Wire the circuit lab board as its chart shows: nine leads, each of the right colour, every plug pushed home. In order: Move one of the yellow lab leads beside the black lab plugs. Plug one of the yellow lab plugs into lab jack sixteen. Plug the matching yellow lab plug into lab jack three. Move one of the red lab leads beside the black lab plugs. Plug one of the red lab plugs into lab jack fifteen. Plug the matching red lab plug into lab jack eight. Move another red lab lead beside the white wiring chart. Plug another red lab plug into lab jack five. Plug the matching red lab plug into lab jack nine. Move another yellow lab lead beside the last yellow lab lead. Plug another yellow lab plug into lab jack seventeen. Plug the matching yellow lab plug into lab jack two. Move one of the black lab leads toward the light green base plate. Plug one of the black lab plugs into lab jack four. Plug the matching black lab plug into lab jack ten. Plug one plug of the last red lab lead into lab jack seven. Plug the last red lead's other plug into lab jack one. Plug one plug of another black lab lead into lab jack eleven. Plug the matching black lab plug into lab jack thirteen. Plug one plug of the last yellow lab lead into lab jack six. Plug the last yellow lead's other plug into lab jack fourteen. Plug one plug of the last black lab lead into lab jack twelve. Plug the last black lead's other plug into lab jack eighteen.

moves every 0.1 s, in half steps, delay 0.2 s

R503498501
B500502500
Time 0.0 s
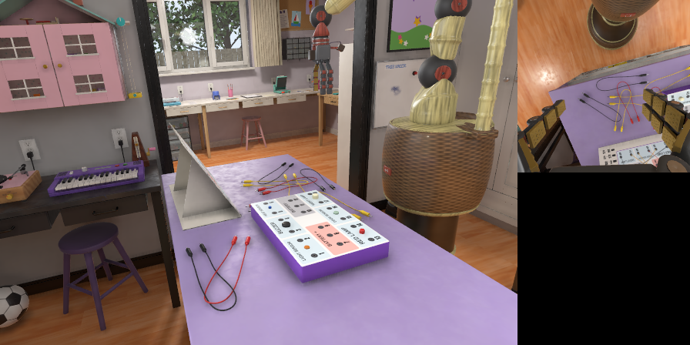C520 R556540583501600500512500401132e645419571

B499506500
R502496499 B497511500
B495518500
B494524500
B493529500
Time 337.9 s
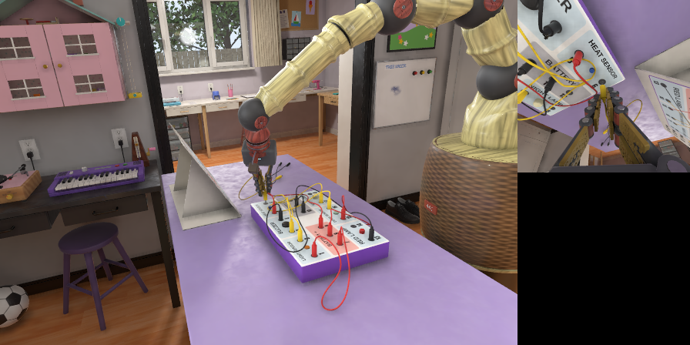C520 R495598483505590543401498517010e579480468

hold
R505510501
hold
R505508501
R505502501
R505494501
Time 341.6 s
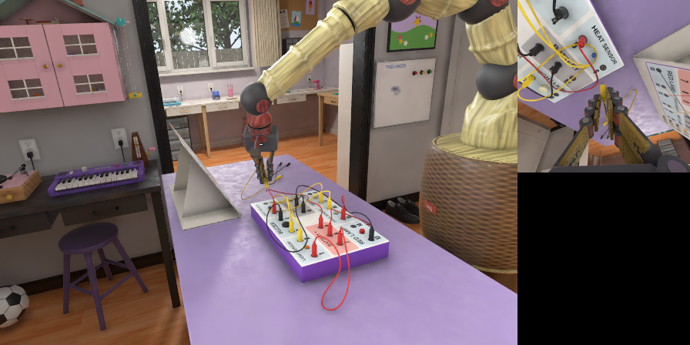C520 R497589486505590543401498516010e585470472

R530522582455500505500
R524548558468500504500
R515572531483500503500
R508580509
R501574502
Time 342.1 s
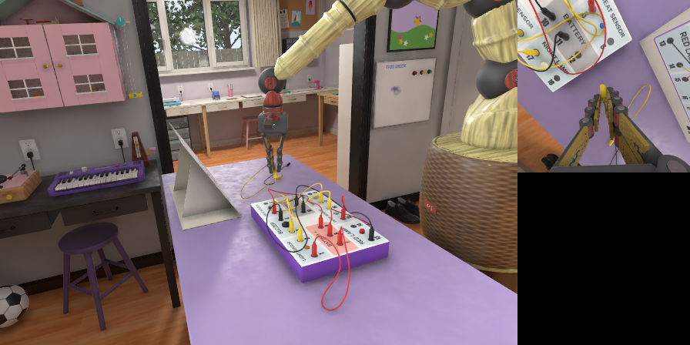C520 R505591508500600502401500516010e592464493

R502562499
R506548499
R504524500
hold
hold
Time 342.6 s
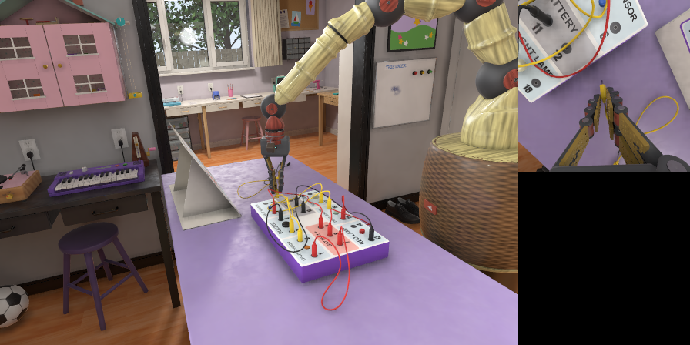C520 R505610509500600500401500517010e586474496

hold
hold
hold
R501496497
R502494496
Re497516499
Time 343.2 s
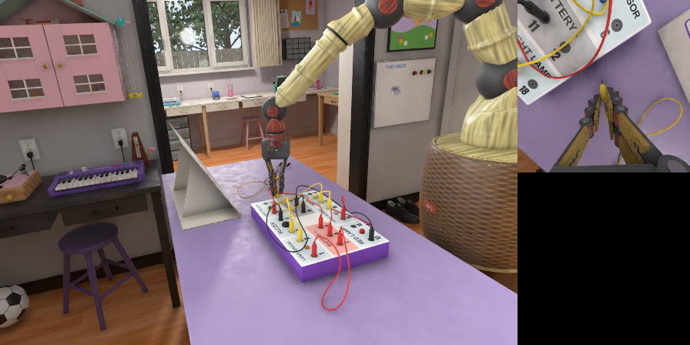C520 R506611509500600500401500517010e585474496

R502496499
hold
hold
R503500498
R504504500
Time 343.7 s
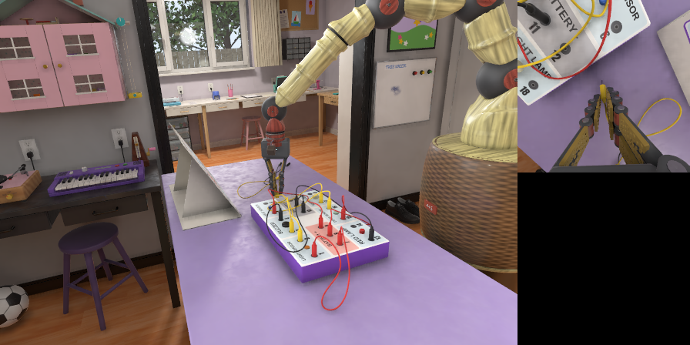C520 R505611509500600500401500517010e586475496

R505508504
R503508510
R504510511
R505514509
R504514507500500500500
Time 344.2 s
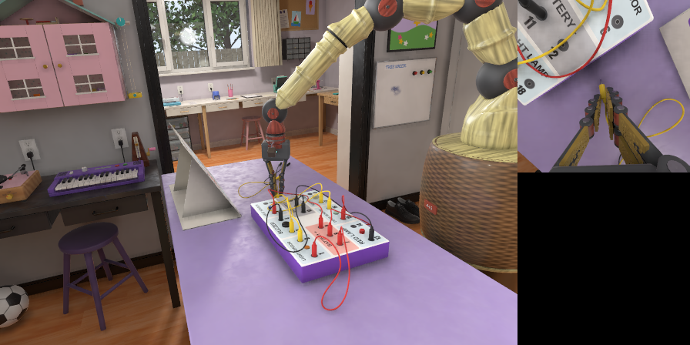C520 R506613510500600500401500516009e585476496

R503512505
R501506502
hold
R503496498
hold
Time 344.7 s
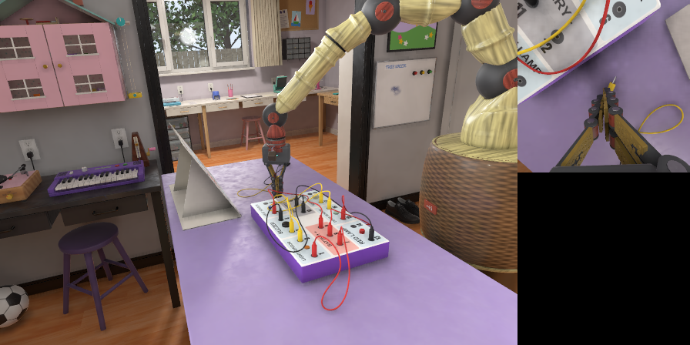C520 R506617512500600500401500517000e584478498

hold
hold
hold
R502466499
R503432501500502500526
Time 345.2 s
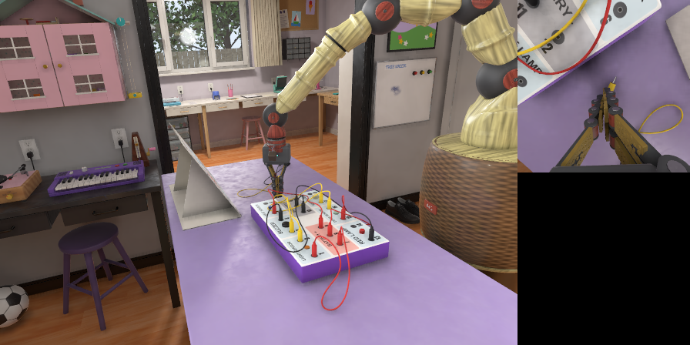C520 R506617512500600500401500517000e584478498

R502402503500514500500
R507400508499530498500
R506428515499548498500
R510472517499558498500
R507510512499548498500
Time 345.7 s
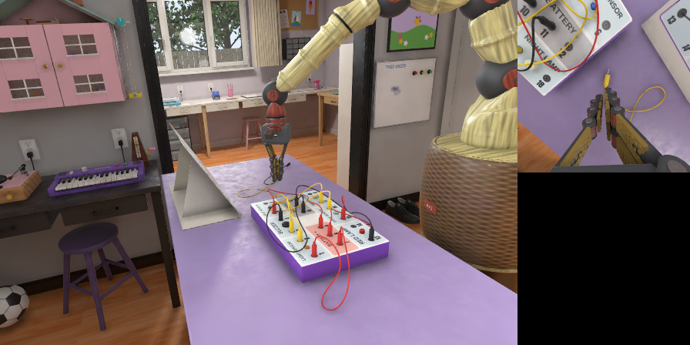C520 R507597513499600500405500531006e590468497

R502522508500528500500
R504516502502512499500
hold
hold
R503496498
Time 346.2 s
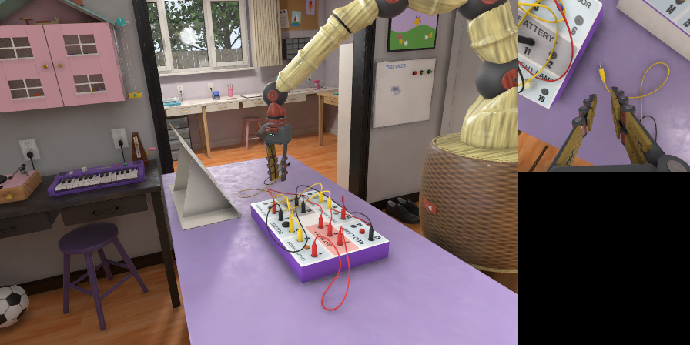C520 R507600516501600500419501558026e590468499

R502498499
hold
hold
hold
hold
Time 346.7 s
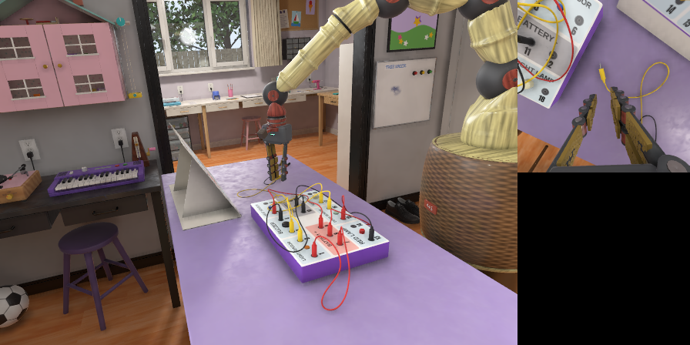C520 R508600516501600500418500558026e590468498

R494526490500486500500
R486554480500474500500
R486570476500472500500
R489564481499478503500
R497552490499488503500
R503536498
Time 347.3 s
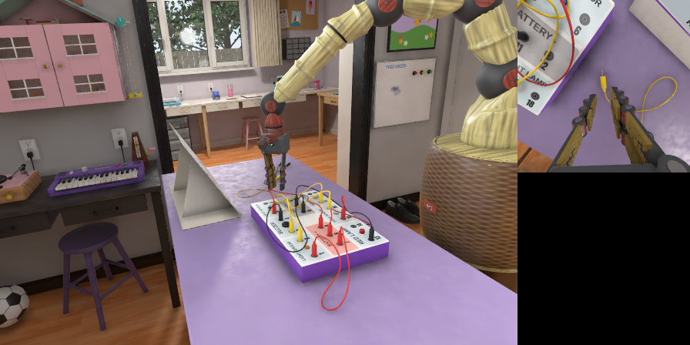C520 R505610512501600500411501546026e585474498

R504518500
hold
hold
R502498499500500500484
hold
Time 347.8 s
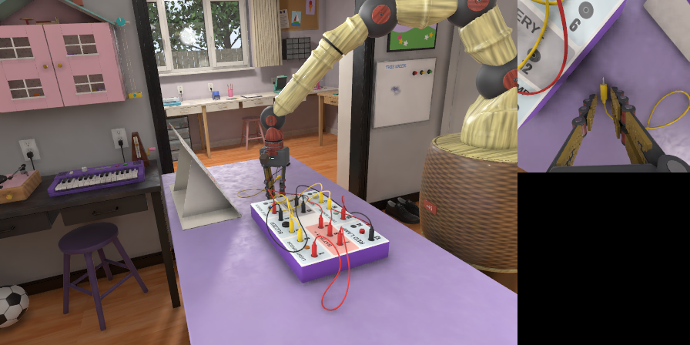C520 R504619511500600500409500541026e582480498

R502500499
hold
hold
hold
hold
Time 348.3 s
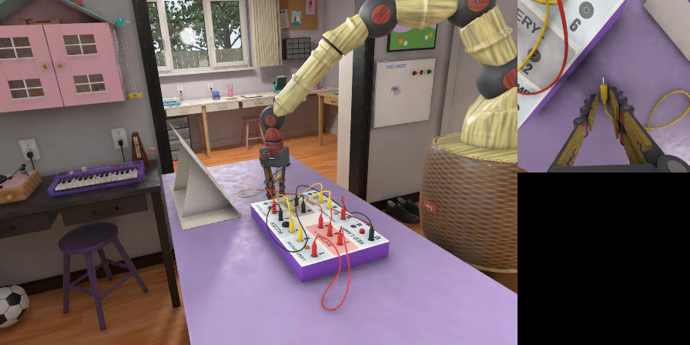C520 R504619511501600500409501541020e582480498

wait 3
R502498499
hold
hold
R502470499
R502442499503498501500
R496420498511488499500
R496422493518476495500
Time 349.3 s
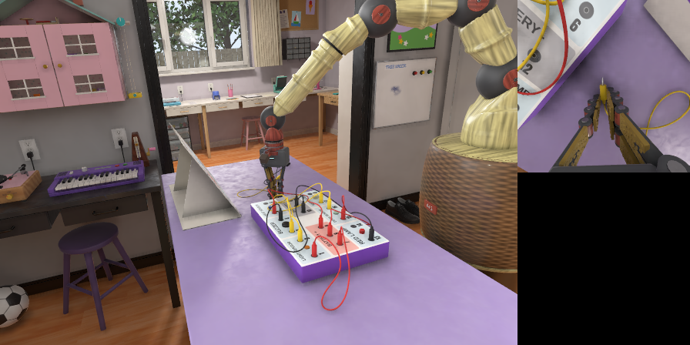C520 R504618511501600500409501541011e582479498

R490446490527466491500
R487478489534458492500
R486494487538454494500
R484492488538452499500
R487490489539452503500
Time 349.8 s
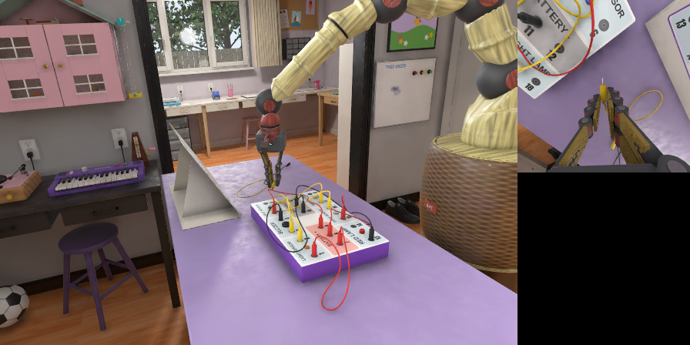C520 R502603510502598519402499518011e584472490

R488492486537452504500
R492506474533458506500
R498520464529464507500
R504528463519478505500
R507526468506490503500
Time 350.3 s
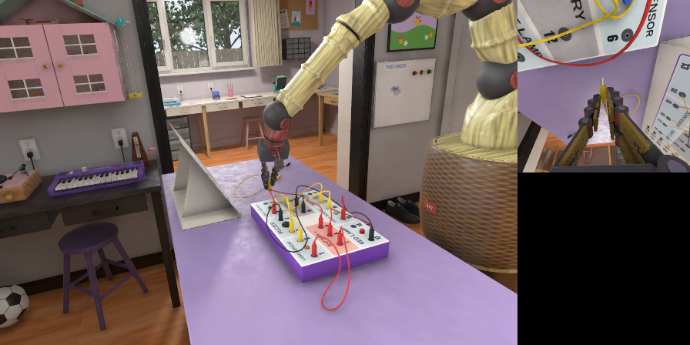C520 R499603506486587548403498475011e587473478

R506516483
hold
hold
R504496502
hold
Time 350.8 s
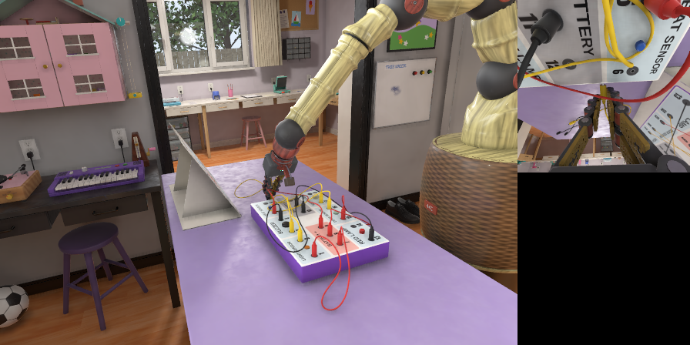C520 R499609500479582553406498465011e588477473

hold
hold
R502496503
hold
hold
hold
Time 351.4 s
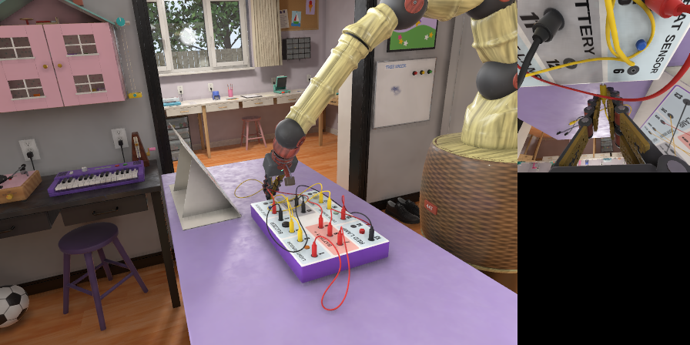C520 R499608500479582553406498465011e588477473

R503500498
R503500494
R505490488497500499500
R505476488495500499500
R506472490489500497500e506484506
R507474489485500495500e505486509
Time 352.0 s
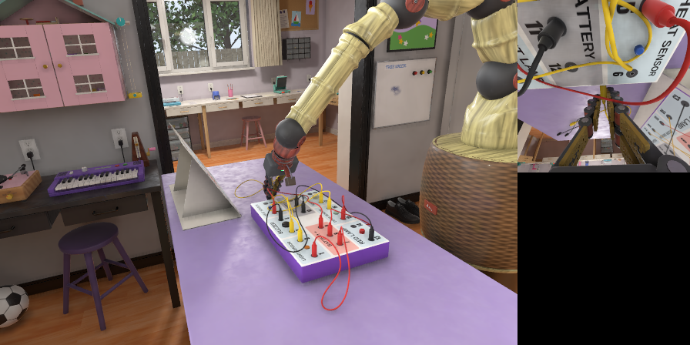C520 R500608498479583552406498465011e588477472

R509478488484500493500
R507480484483500494500
R509486483485498495500
R507488484486500496494
R504490495492500498494
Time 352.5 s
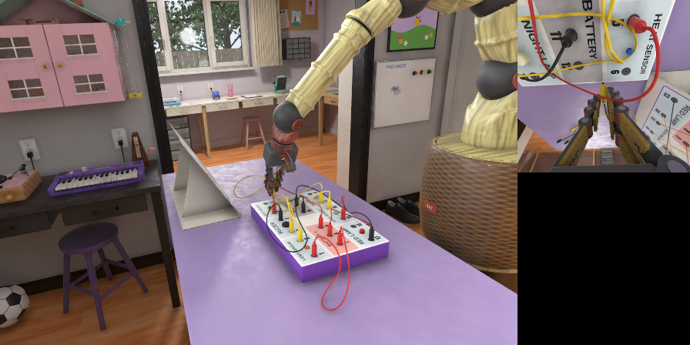C520 R502602494483590540406498465012e591470474

R500488504496500498494
R499466507
R500442504
R502420499500504500500
R500416496500510500500
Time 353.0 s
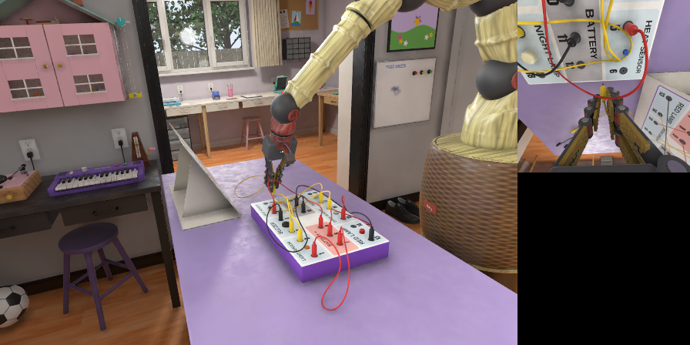C520 R502597493485592536407498465011e592467476

R486430480500532500500
R476456465500554500500
R469492458501564497500
R473520460501560497500
R486550476500540500500
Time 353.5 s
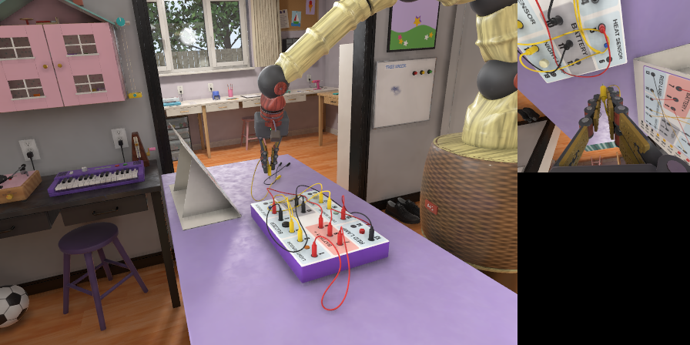C520 R498581488495592538400498492011e593462474

R498566492499516503500
R505562501
R505546501
R503524501
R501508502500500500500
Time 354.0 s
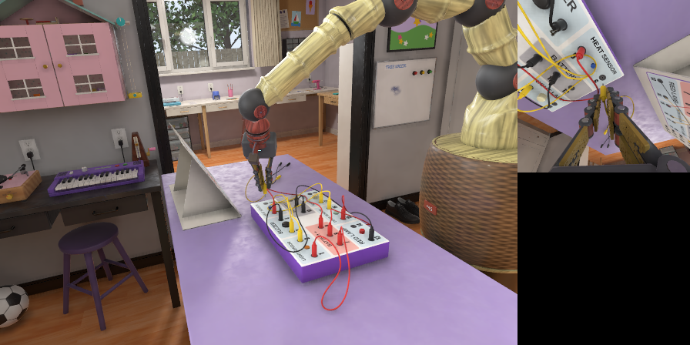C520 R495595483505592539401499516011e581475470

hold
hold
R504500502
R505504501
R505506501
R503506501
